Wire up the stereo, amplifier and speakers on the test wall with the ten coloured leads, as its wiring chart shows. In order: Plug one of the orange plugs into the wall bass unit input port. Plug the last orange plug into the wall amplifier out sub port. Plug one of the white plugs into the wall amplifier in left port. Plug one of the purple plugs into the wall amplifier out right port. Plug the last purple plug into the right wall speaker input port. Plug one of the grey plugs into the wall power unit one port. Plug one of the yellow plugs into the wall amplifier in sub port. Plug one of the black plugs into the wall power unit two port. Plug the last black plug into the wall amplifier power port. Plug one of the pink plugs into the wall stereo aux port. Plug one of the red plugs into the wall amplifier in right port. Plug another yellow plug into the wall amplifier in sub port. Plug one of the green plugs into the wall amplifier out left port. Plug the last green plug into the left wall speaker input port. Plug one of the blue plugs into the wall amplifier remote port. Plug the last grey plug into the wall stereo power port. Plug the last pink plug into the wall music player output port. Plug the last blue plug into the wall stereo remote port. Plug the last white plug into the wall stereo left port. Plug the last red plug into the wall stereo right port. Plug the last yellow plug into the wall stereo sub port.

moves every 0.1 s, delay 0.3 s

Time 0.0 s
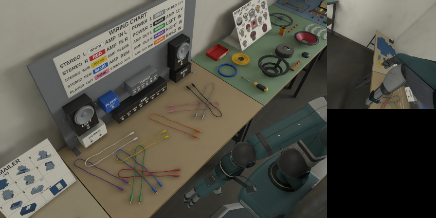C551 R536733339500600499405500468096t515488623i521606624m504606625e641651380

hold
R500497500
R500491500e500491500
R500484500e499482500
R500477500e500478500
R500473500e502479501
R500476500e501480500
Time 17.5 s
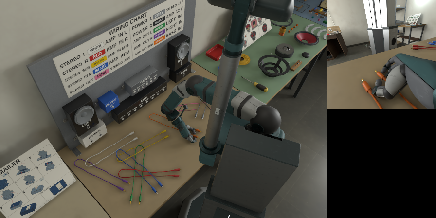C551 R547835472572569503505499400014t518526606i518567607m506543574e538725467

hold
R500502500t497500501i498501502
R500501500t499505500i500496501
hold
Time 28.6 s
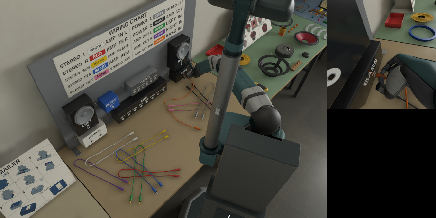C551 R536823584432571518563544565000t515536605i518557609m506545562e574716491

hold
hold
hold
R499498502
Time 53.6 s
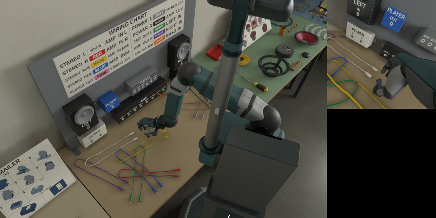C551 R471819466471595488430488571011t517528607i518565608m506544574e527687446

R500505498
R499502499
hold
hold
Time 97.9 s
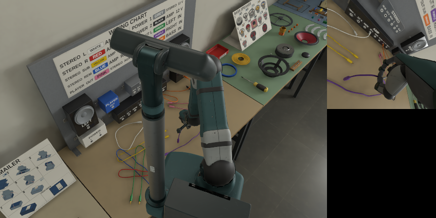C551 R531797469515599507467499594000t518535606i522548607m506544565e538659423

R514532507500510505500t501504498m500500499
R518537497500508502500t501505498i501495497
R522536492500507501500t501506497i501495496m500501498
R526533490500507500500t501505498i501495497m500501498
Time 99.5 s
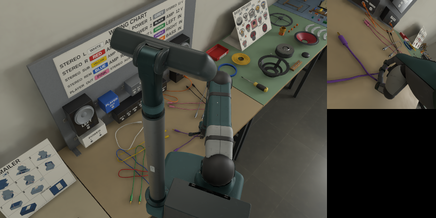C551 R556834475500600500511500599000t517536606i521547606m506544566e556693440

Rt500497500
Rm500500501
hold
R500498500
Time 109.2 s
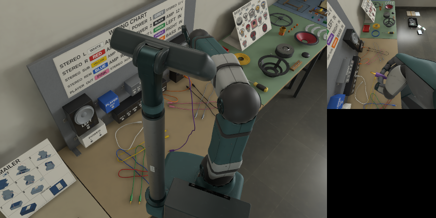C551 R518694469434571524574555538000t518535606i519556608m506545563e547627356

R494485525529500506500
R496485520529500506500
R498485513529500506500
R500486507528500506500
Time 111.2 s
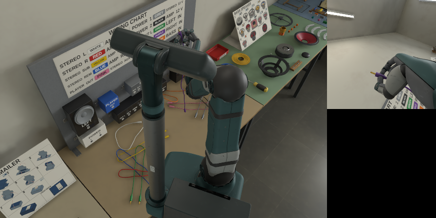C551 R515662478428456554569469566001t518535606i519556608m506545563e543629375

R482500487500495500500
R479500484501494500500
R474500481501493500500
R470500479500492500500
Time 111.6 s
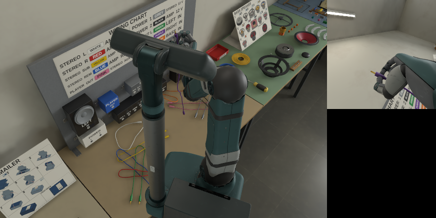C551 R510662474426456551566470569002t519534607i519556607m506545562e543629374

R467500476500490500500t500506497
R463500473500489500500t500507497i501494497
R459500470500488499500t500508496i501493496
R455500468500487499500t501509496i502492495
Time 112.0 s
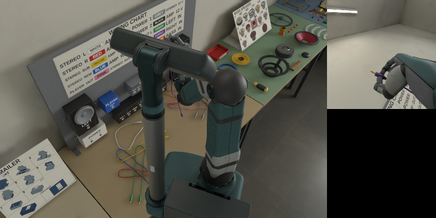C551 R499662466421455542558469576002t519534607i519556607m506545562e542629371

R450500465500485500500t501510495i502491495
R447500462500484500500t501511495i502490494
R449500463500484500500
R452500465500485500500i499489494
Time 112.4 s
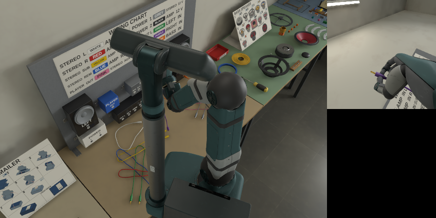C551 R481662453415455527543470585001t519535606i520556607m506545562e541628367

R456500467501487499500t502511495
R459500470501488499500
R463500473500489500500
R467500475500490500500t504511494i495490493
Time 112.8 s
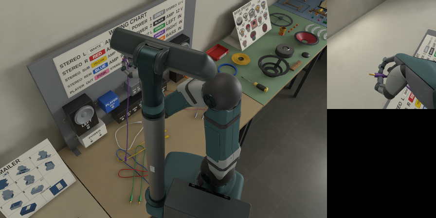C551 R461662437411455507523470593000t517535606i525554607m506545562e538628367

R471500478500492499500
R475500481500493499500
R480500484501494500500
R483500487501496500500t503510496i500491495
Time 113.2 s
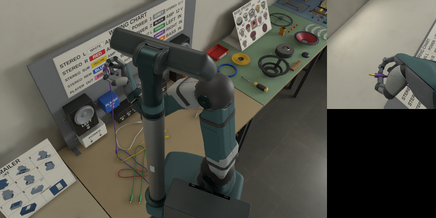C551 R446662426411455494509470595000t517535606i523555608m506545562e534629368

R487500490500497499500t502508496i499492495
R491499493500497500500t501505498i498495497
R496499495
Ri500495498
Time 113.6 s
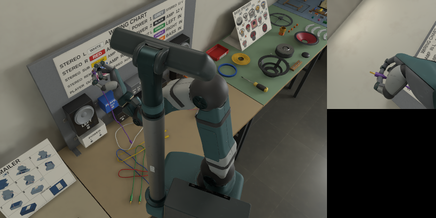C551 R438662420411455487502469595001t519535606i523555608m506545562e530630368

hold
hold
R501500500
B500500493
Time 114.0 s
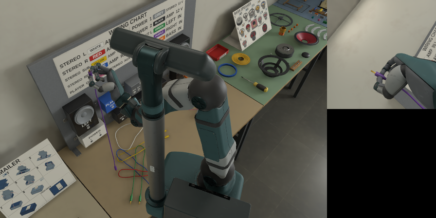C551 R436662419412455485500469595001t520534607i519556608m506545562e530630368

B500500479
R501500501 B500500463
R501500502 B500500450
R501500501500500499500 B500500439
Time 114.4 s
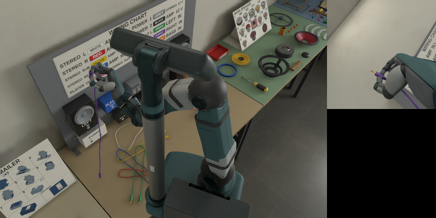C551 R437662420412455487501469595001t520534607i519556608m506545562e530630368

B500500433
R501500500500500500500 B500500431
B500500433
B500500439
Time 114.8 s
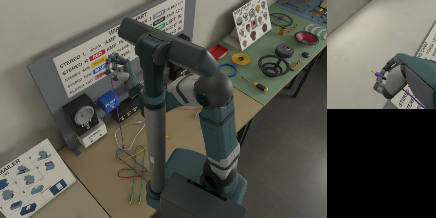C551 R451662436410456501517469594001t520534607i519556608m506545562e534630370

B500500450
R500499499 B500500464
B500500478
B502500492
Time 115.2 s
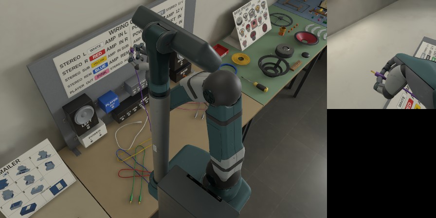C551 R471662452412455519535469589001t520534607i519556608m506545562e539630371

R499500500 B511500500
B524500501
B537500500
B548500499
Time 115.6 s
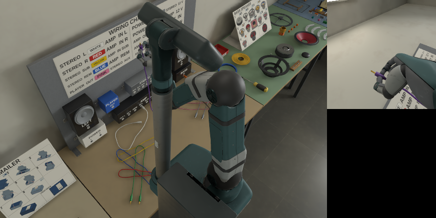C551 R477662456414456524539469587001t520534607i519556608m506545562e542630371

B555500499
Rt499506498i501495497 B559500499
B559500499
B556500499
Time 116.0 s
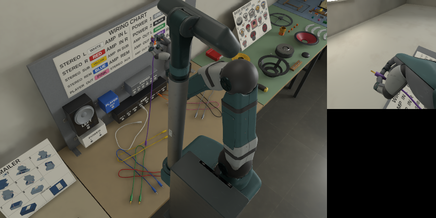C551 R490662469414456524540469587001t520534607i519556608m506545562e552630382

B550500499
B540500499
B527500499
B513500499
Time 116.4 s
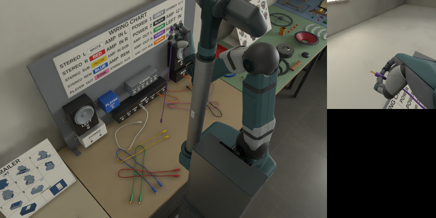C551 R509662487414455524540469587001t518534607i519556608m506545562e570630399

hold
hold
hold
hold
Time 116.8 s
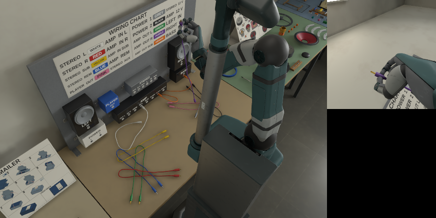C551 R516662494414455524540469586001t518534607i519556608m506545562e579630408

R501500500
hold
hold
hold
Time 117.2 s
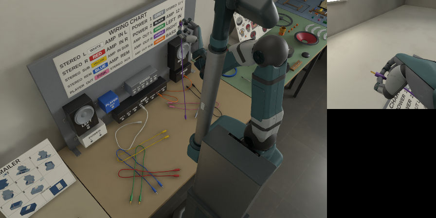C551 R516662494414456524540469586001t518534607i519556608m506545562e579630408

hold
R500508500
R500516500
R500517500
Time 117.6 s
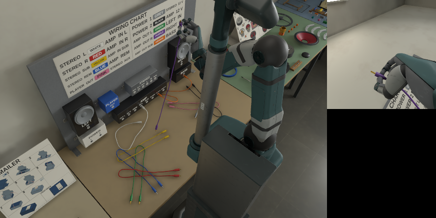C551 R516662494414456524540469586001t518534607i519556608m506545562e579630408

R500514500
R500512499
R500511499
R500510500
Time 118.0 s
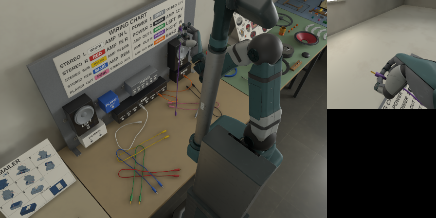C551 R516668494414456524540469586001t518534607i519556608m506545562e577631412

R500511500
R500513500
R500515501
R502517504497501498500
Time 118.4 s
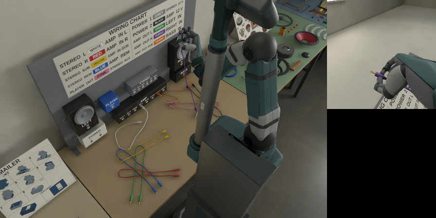C551 R516673494414456524540469586001t518534607i519556608m506545562e574633416

R505519508494502496500
R508523511491503495500
R510529514489503494500
R513535519487505493500t500506497i501494497
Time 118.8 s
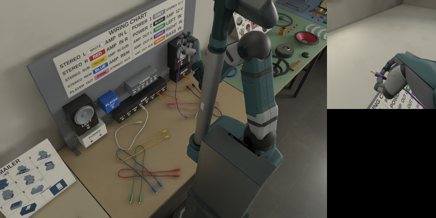C551 R516680495413458526540471587001t518534607i519556608m506545562e572635421

R516539523485506492500t500507496i501493496
R521542525485507492500t501509495i502492495
R524544527485507492500t501510495i502491495
R525545529486508493500t501510495i502490494
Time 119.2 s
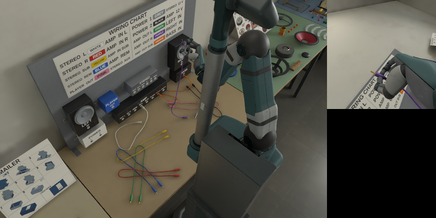C551 R521694503412472538543483589001t518534607i519556608m506545562e572636425

R527545530486508494500t501511494i502489493
R527545530485508494500
R527544530485507494500
R525542533485507494500t501511495i502489494
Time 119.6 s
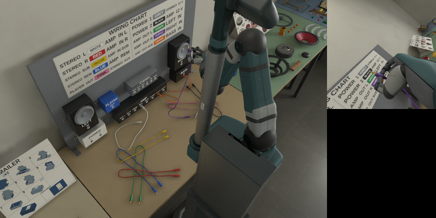C551 R531715515414491551551497586001t518535606i519556608m506545562e572640433

R524541536484507494500
R523541538482506495500
R523541539482506495500
R523541539482506495500
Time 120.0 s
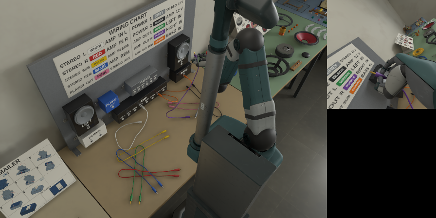C551 R541735529420510559560511579000t518535606i521555608m506545562e574647443

R520542536481505495500
R510545526479502495500
R497549513478499495500t504511494
R485550498477497495500
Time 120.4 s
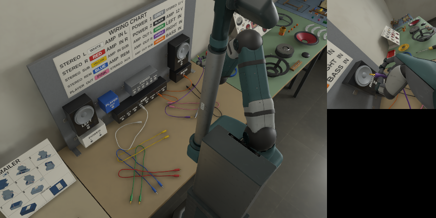C551 R550754546426531560567527569000t517535606i524555608m506545562e577654452

R476548488478495494500
R472546484479494494500i498489493
R471547484479494494500
R469547486480493494500
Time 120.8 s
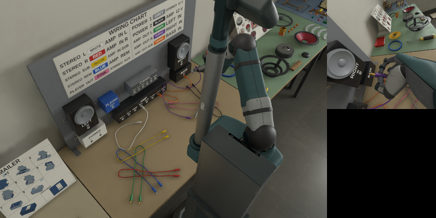C551 R546777549428554544569543559000t517535606i524555608m506545562e575663459

R467546488483493494500t502511495i502490494
R466542490487493495500
R466537492491494497500
R468533494493494497500
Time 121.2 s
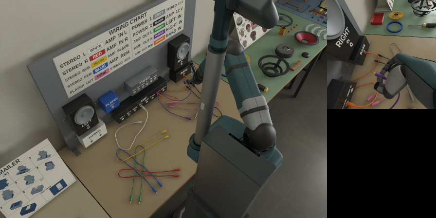C551 R533798541431570518568554551000t519535606i519555608m506545562e567675464

R471529497494495498500
R475523503496496498500
R478517509498497499500
R482512512
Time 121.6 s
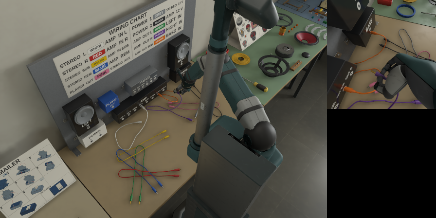C551 R518815538434575501566557549001t519535606i519555608m506545562e558691467

R486507512500499500500
R491504510
R494502506
R496501503t501510496i502491495
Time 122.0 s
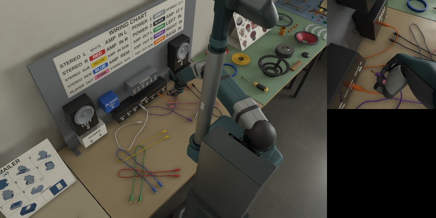C551 R509822542435576496565558549001t519535606i519555608m506545562e554705468

R498501502501500500500t501506498i501494497
Rt501505498i501495497
Ri500495497
hold
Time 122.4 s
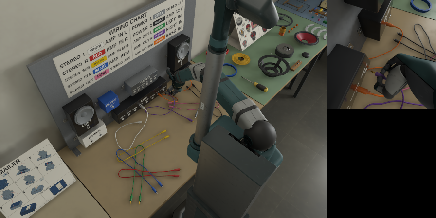C551 R507823544435576496565558550001t519535606i519555608m506545562e553710468

R500499500500500500500
hold
hold
R500500500500499500500
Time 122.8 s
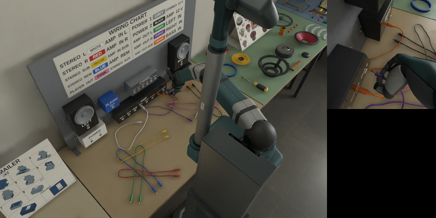C551 R506823544435576496564558550001t520534607i519556608m506545562e553710468

R500501500502497500500
R499502500504494500500
R498501501504493500500
R498501501504494500500
R497501502
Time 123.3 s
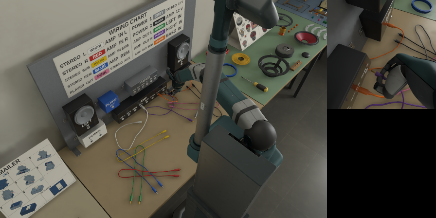C551 R506823544435576496563557552001t520534607i519556608m506545562e553710468

R497500502
R497500503
R497499503
R497498504t499505498
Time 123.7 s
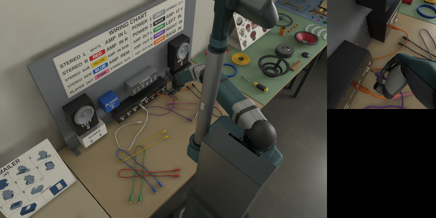C551 R505824545436577495559554560001t520534607i519556608m506545562e553711468

R497498505
R498499503
hold
Rt501507497i501493496
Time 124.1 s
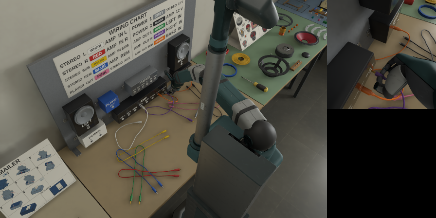C551 R504824547436576495559554560001t520534607i519556608m506545562e552713468

Rt501508496m500500501
Rt501511495i502490494
R499498501t502516491i503485490
R498498501t503520488i505481486
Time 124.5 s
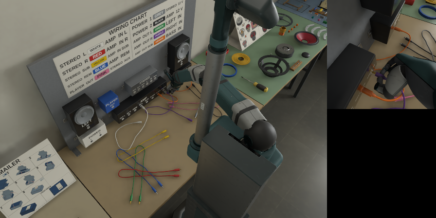C551 R504823547436576495559554560001t518534607i519556608m506545562e552714468

R497497503
R495497505
R495497507
R495498508
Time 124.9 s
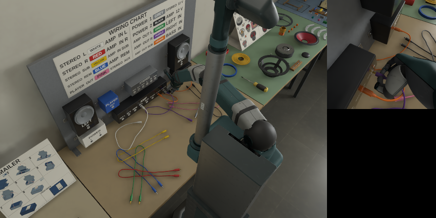C551 R503823547436576495559554560000t518536606i519556608m506545563e552714468

R494499507
R493499507
R493498506
R492497506t504519488
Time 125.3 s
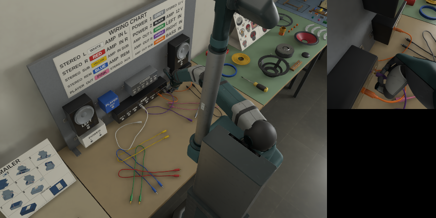C551 R503823549436576494559554560000t517536605i519556607m506545563e552716468

R492497507
R492496507
hold
R494497506
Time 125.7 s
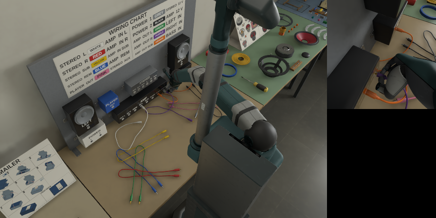C551 R502823549436576495559554559000t515536605i519556607m506545563e552718467

R495497506
hold
hold
R497498503
